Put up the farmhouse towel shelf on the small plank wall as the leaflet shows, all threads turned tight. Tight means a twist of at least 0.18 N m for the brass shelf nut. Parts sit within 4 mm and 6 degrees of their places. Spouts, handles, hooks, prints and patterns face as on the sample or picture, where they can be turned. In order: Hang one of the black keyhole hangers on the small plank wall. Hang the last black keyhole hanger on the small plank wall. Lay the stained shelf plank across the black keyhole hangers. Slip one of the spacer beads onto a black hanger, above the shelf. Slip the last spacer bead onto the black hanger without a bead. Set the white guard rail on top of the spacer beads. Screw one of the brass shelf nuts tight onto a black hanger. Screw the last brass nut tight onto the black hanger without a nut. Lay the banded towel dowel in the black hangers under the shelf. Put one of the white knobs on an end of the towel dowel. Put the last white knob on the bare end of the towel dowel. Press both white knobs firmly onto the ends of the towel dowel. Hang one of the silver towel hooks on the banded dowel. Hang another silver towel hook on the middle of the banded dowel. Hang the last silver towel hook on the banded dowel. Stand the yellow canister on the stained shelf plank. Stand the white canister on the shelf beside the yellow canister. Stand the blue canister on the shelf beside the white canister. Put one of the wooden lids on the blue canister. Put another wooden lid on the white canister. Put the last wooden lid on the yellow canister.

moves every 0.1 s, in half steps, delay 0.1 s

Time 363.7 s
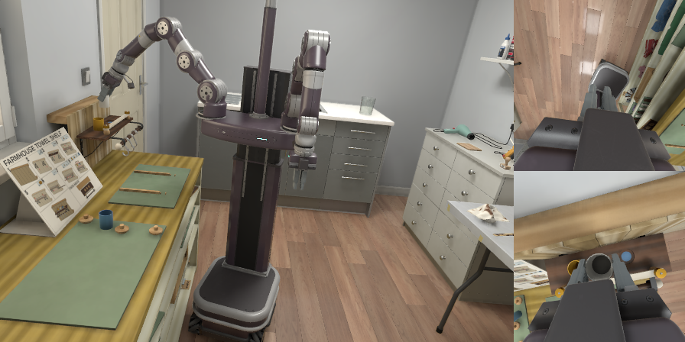C521 R325598691450586503505499600046e409511669 L551633555501600501400501500014e552509578

hold
hold
hold
hold
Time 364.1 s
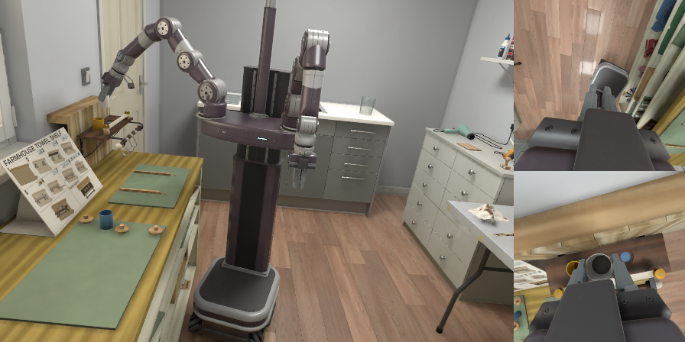C521 R325598692450586503505500600046e409511669 L551633556501600501400501500014e551509578

R504526499
R502554499500498500500
R501566497
R502562499
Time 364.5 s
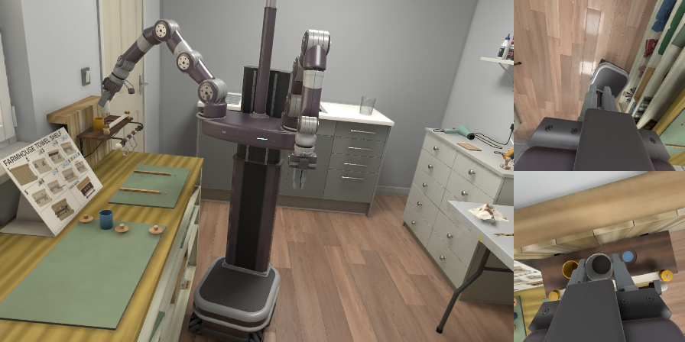C521 R325606692450586502504500600046e406514670 L551633556501600501400501500014e551509578

R504552499
R504540499
R504528499
R503516501
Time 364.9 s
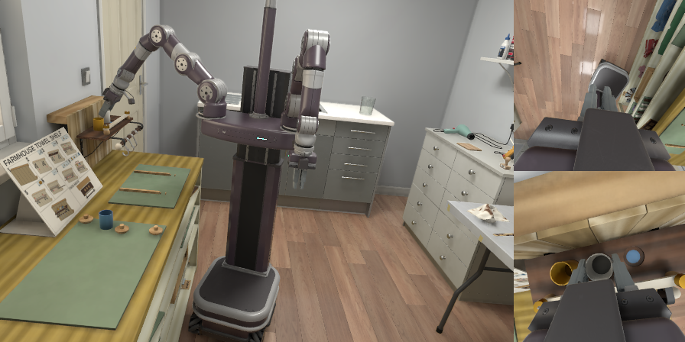C521 R325617691450587502504500600046e402519672 L551633556501600501400501500014e552509578

hold
hold
R502498499
hold
hold
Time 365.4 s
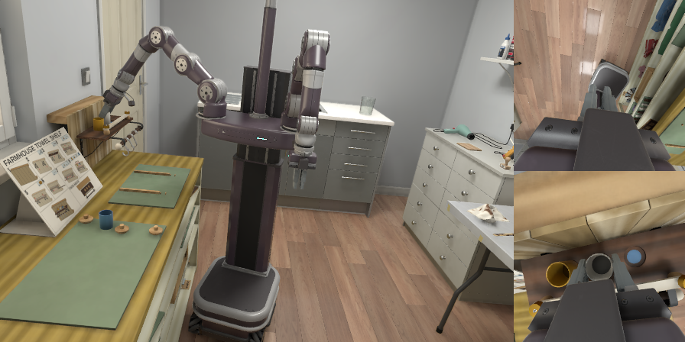C521 R325619692450586503504500600046e401521673 L551633556501600501400501500014e551509578

hold
hold
R503496501
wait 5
R502500499501500502500
R500504500499500504500
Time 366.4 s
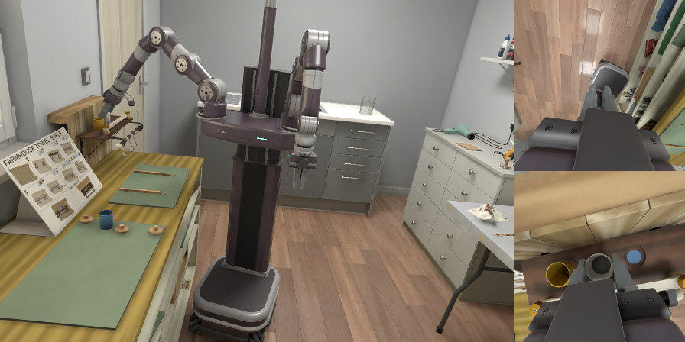C521 R325619692450586503504499600046e401521673 L551633556501600501400501500014e551509578

R500506500
R501506502501500502500
R502506499501500502500
R502506499
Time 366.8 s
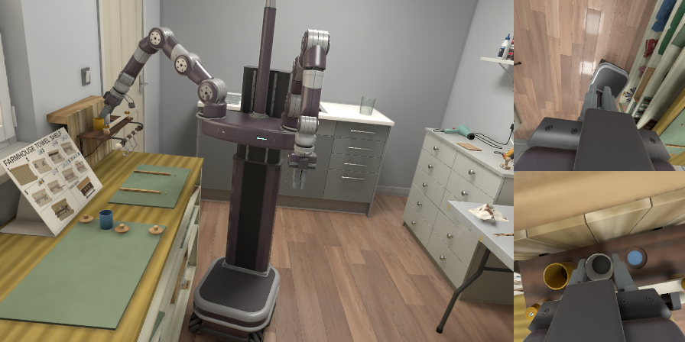C521 R325621692448585503504500600046e400522673 L551633556501600501400501500014e551509578

R502506499
R502504499
R502502499
R503502501
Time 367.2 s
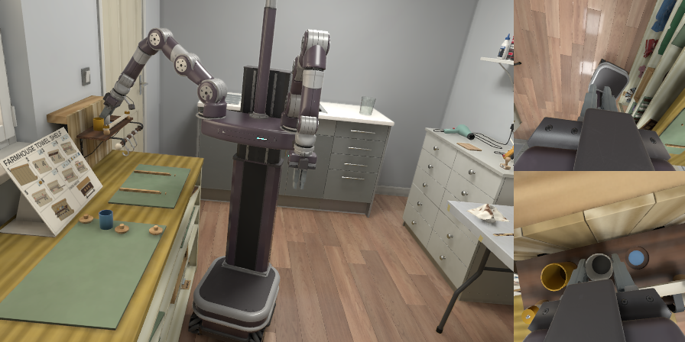C521 R325622692448585503504500600046e399523673 L551633556501600501400501500014e551509578

hold
hold
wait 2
R502500499500500500515
hold
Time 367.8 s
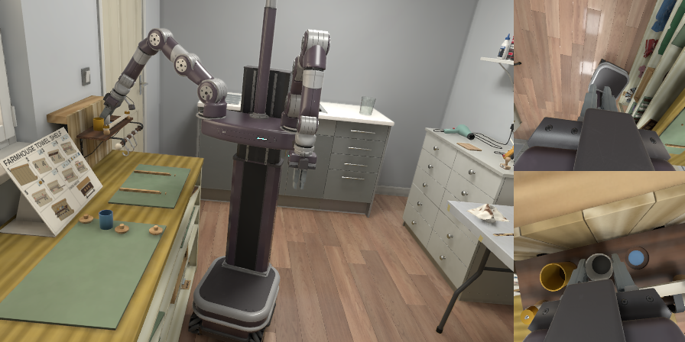C521 R325623692448585503504500600046e399523673 L551633556501600501400501500014e551509578

hold
R502496499
hold
hold
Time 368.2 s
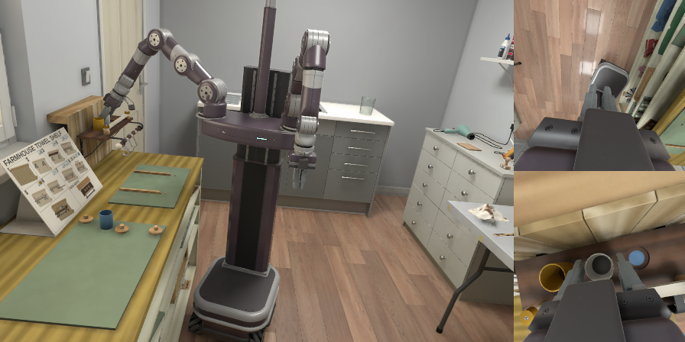C521 R325623692448585503504500600061e399523673 L551633556501600501400501500014e551509578

R502496499
R508484499
R514468497
R520452483500496500500
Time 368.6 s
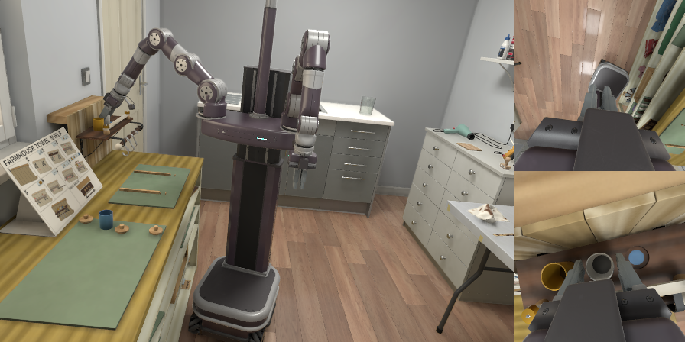C521 R325622692448585503504500600061e400522673 L551633556501600501400501500014e551509578

R523446463500492500500
R530454431500488500500
R535466402500482500500
R539472388500478500500
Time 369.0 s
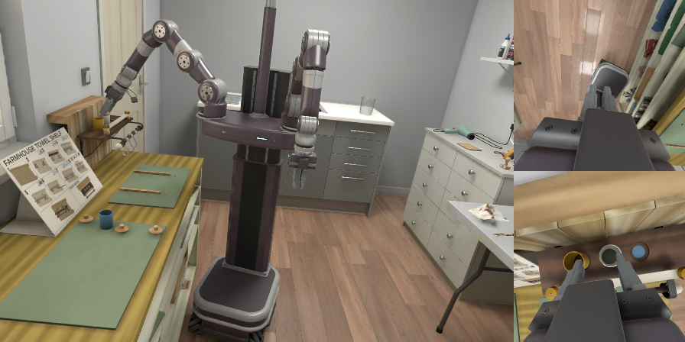C521 R330611683447585500499499600061e406513668 L551633556501600501400501500014e551509578

R540476386499478498500
R541482387499476498500
R541488387497474499500
R539498390497472499500
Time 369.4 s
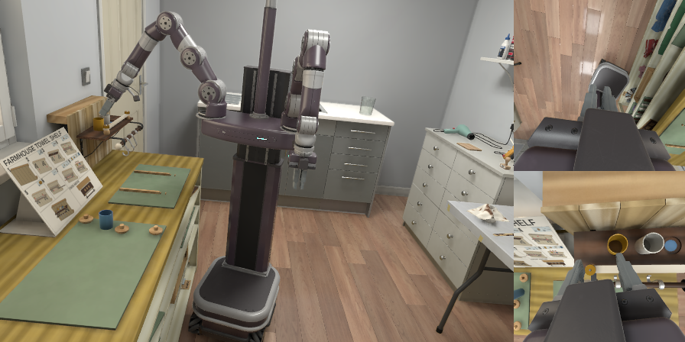C521 R338606659448585492483499599061e413505657 L551633556501600501400501500014e551509578

R539506390500472500500
R540516392500472500500
R539526394497472499500e495508460
R537536397497472499500e486514456
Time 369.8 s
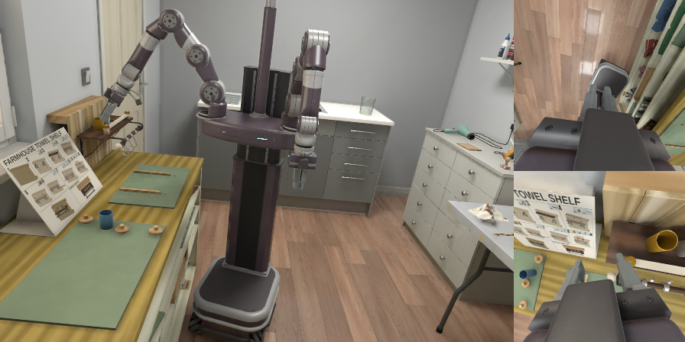C521 R347608635451586482464499593061e416503648 L551633556501600501400501500014e551509578

R537546397500472500500
R538554399500472500500
R538558399498472501500
R539560401498472501500
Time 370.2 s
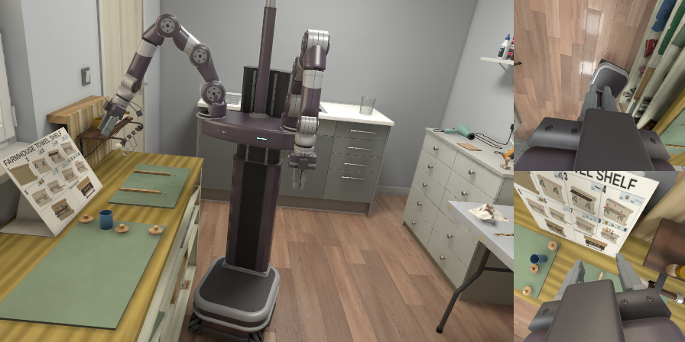C521 R354617613456586473446499584061e414508638 L551633556501600501400501500014e551509578

R539560403500472500500
R539562403499472498500
R539562401497472499500
R537560401498474501500
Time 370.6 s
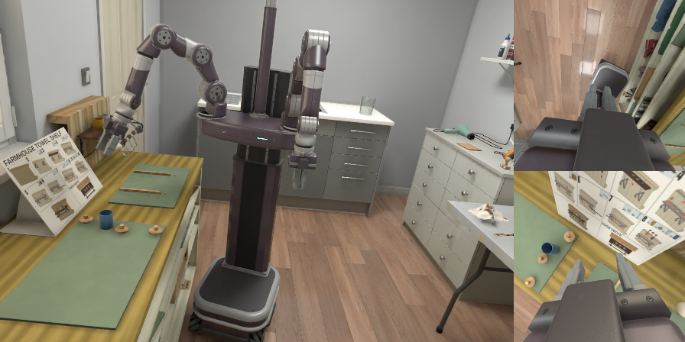C521 R362631591463586465430499571061e411519625 L551633556501600501400501500014e551509578

R537560403500474500500
R539560403500474500500
R539560403498476501500
R539562403498476501500
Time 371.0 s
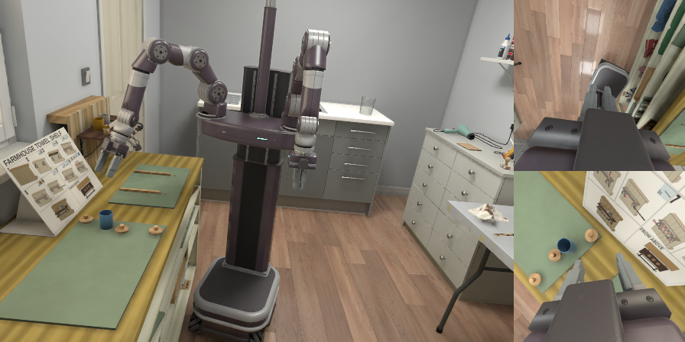C521 R370644570471586459417499556061e409532611 L551633556501600501400501500014e551509578

R538560405500476500500
R535552415500480500500
R529542429497484499500
R522530451497490499500
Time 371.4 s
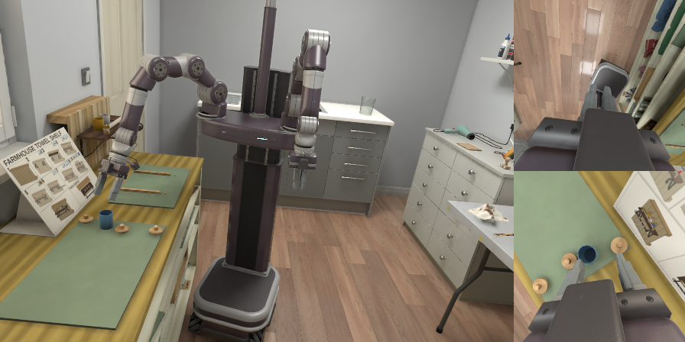C521 R377658549478587455409499542061e411545598 L551633556501600501400501500014e551508578

R514518472498494501500
R507508489
R503500497
hold
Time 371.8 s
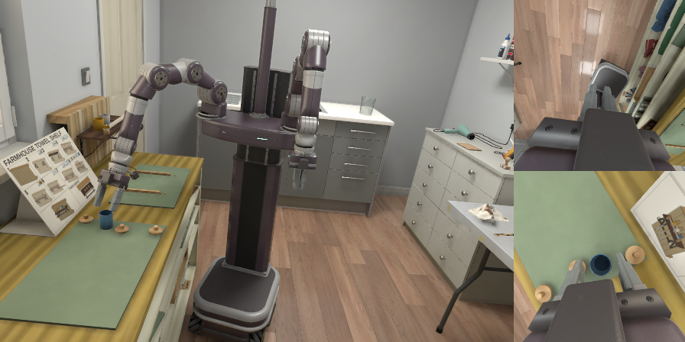C521 R380662542481586453407499537061e412551593 L551633556501600501400501500014e551508578

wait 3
R501498502
hold
hold
R501510504500498500500
R501522504
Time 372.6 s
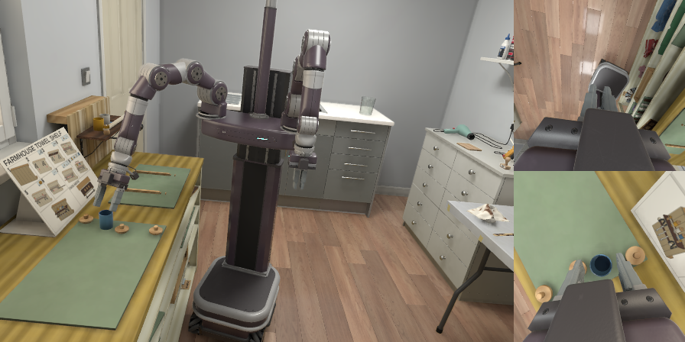C521 R380663541481586453407499537061e412551593 L551633556501600501400501500014e551508578

R501532504
R501536504
R501532504
R501520502
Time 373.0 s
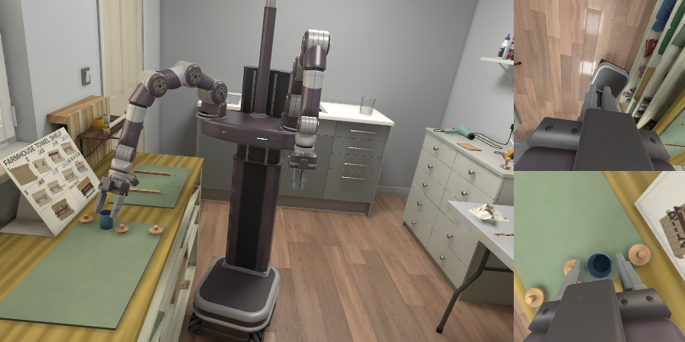C521 R380670542481586453407499536061e411558593 L551633556501600501400501500014e551508578

R501510502
R501504504
R501500502
hold
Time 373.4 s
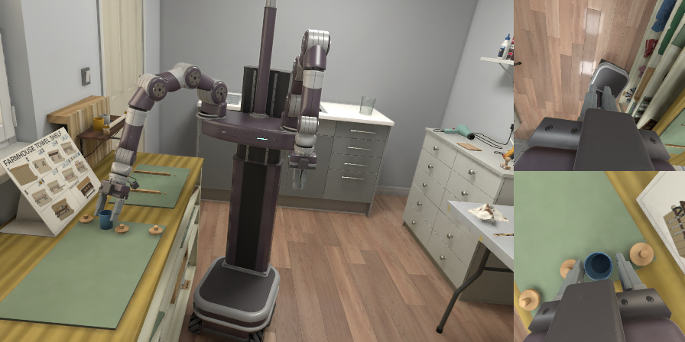C521 R380673542481586453407499536061e411561592 L551633556501600501400501500014e551508578

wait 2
R503498501500500500497
hold
R501498502500500500497
hold
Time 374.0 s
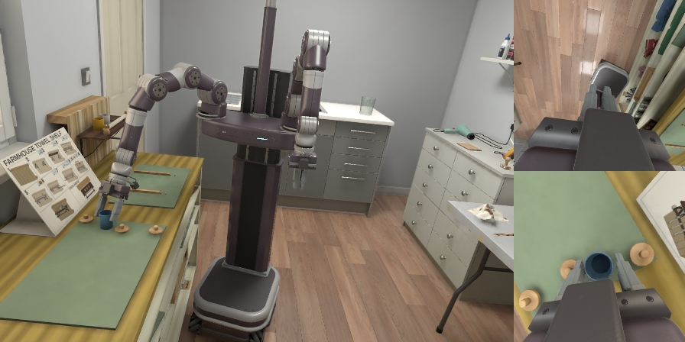C521 R380673542481586453407499536058e411561592 L551633556501600501400501500014e551508578

R501498502500500500497
hold
R503498501500500500497
hold
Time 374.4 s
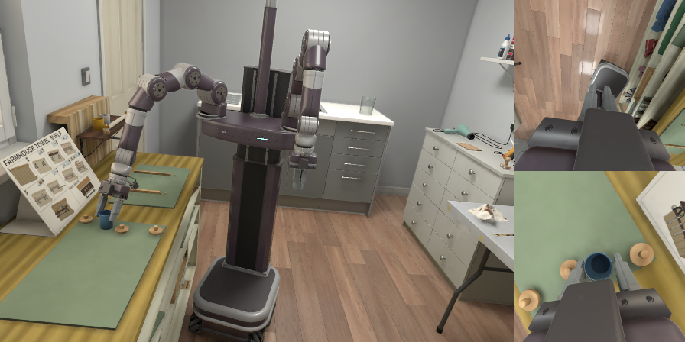C521 R380673542481586453407500536053e411561592 L551633556501600501400501500014e551508578

R501496502500500500497
hold
R501498502500500500497
hold
